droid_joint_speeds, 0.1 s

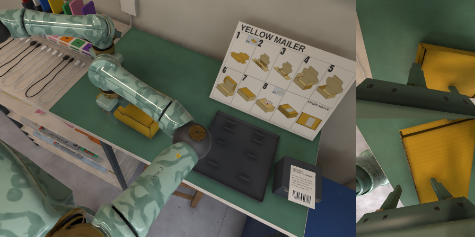R joints 99 12 -82 102 121 -121 40, 478 2 83, 10 -1 -99, 99 -1 10, 76. L joints 109 28 -95 86 128 -103 87, 576 122 84, 0 -5 -100, -6 -100 5, 0. Torso joints 204. Base. Camera 171 -353 747, 49 23 -84, 51 -85 7

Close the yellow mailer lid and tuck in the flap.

[0.24, 0.69, 0.10, 0.40, 0.38, -0.08, -0.21, 0.31, 0.16, -0.19, -0.05, -0.29, 0.31, -0.25, 0.05, 1.00, 0.003, 0.000, 0.000, 0.00]
